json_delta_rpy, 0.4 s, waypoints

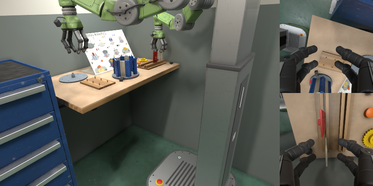R 507 -415 914, -1 0 -100, 100 -5 -1, 48, tips 18 -32 147, 18 32 146, -18 32 146, -18 -32 147. L 488 309 1036, -1 0 -100, 97 24 -1, 38, tips 18 27 146, 18 -27 146, -18 -26 146, -18 27 147. Base. Camera -286 790 1179, 59 -71 -40, -78 -63 -4

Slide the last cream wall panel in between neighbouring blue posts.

{"right": {"position": {"x": -0.2, "y": 0.3, "z": -2.8}, "rotation": {"roll": -0.1, "pitch": -0.7, "yaw": 0.0}, "thumb": {"thumb_x": 0.0, "thumb_y": 0.2, "thumb_z": 0.0}, "index": {"index_x": 0.0, "index_y": 0.9, "index_z": 0.2}, "middle": {"middle_x": 0.0, "middle_y": -2.0, "middle_z": 1.0}, "ring": {"ring_x": 0.0, "ring_y": 2.0, "ring_z": 1.0}}, "left": {"position": {"x": -0.2, "y": 0.5, "z": -0.1}, "thumb": {"thumb_x": 0.0, "thumb_y": 0.2, "thumb_z": 0.0}, "index": {"index_x": 0.0, "index_y": 0.3, "index_z": -0.5}, "middle": {"middle_x": 0.0, "middle_y": -0.4, "middle_z": 0.1}, "ring": {"ring_x": 0.0, "ring_y": 0.0, "ring_z": -0.5}}, "base": {"forward": -0.1, "left": -0.2, "turn_left": 0.0}}
